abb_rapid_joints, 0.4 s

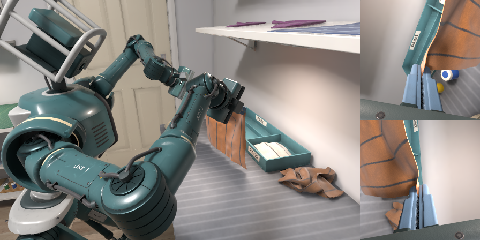R joints 98 49 -78 110 74 -52 -47, 554 -88 246, 67 53 -52, 52 16 84, 2. L joints 131 34 -108 125 65 -87 16, 483 134 244, 81 18 -55, -53 -18 -83, 2. Torso joints 267. Base. Camera 303 -709 498, 10 92 -39, 99 -13 -7
T_ROB_R: MoveAbsJ [97.7,48.5,-78.5,110.0,73.5,-51.6,-46.9], vmax, fine, tool0;
T_ROB_R: g_MoveTo 1.7;
T_ROB_L: MoveAbsJ [131.0,33.9,-107.9,125.0,65.3,-86.9,16.3], vmax, fine, tool0;
T_ROB_L: g_MoveTo 1.8;
Set_torso [267.2];
Set_base [0.0,0.0,0.0];

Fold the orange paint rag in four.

T_ROB_R: MoveAbsJ [98.8,50.7,-80.7,112.8,77.8,-54.0,-47.0], vmax, fine, tool0;
T_ROB_R: g_MoveTo 0.0;
T_ROB_L: MoveAbsJ [130.5,33.4,-107.3,127.0,70.3,-86.8,18.6], vmax, fine, tool0;
T_ROB_L: g_MoveTo 0.3;
Set_torso [266.4];
